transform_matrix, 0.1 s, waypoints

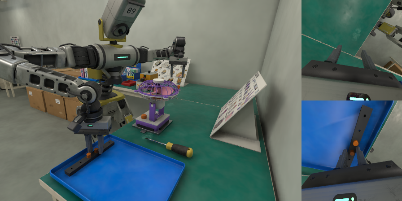R 344 -351 29, 0 0 -100, -79 -61 0, 26. L 287 315 201, 0 -1 -100, -93 -37 0, 61. Base. Camera 769 -602 375, -57 75 -33, 79 61 3
right matrix: 0.610 -0.792 0.002 0.344 -0.792 -0.610 0.001 -0.351 0.000 -0.003 -1.000 0.029; gripper: 0.026
left matrix: 0.366 -0.931 0.004 0.287 -0.931 -0.366 -0.005 0.315 0.006 -0.001 -1.000 0.201; gripper: 0.061
base: 0.000 0.000 0.000

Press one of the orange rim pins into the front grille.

right matrix: 0.611 -0.791 0.004 0.344 -0.791 -0.611 0.000 -0.351 0.003 -0.003 -1.000 0.029; gripper: 0.000
left matrix: 0.367 -0.930 0.005 0.287 -0.930 -0.367 -0.018 0.315 0.019 0.002 -1.000 0.201
